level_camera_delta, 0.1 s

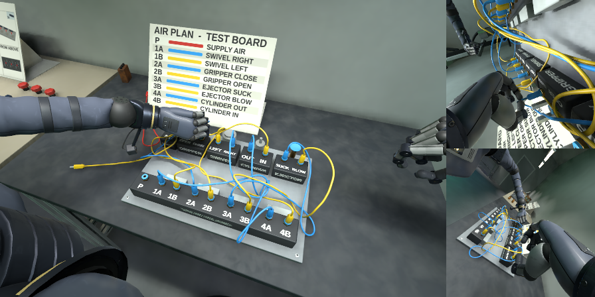R 313 307 219, -36 90 23, -88 -41 23, 13, tips 17 27 106, 17 67 108, 6 43 74, -10 40 66, -22 39 60. L -56 431 469, 56 44 70, -78 0 63, 0, tips 17 -38 107, 19 -52 109, 6 -43 74, -10 -40 66, -22 -39 60. Base. Head 26 49. Camera 522, 0 75 66, 100 0 0

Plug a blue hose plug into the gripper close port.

R500500500500500500499t500500500i500500500m500500500r500500500l500500500 L500501500t501492495i501508495m500499499r500500499l501500500 B500500500
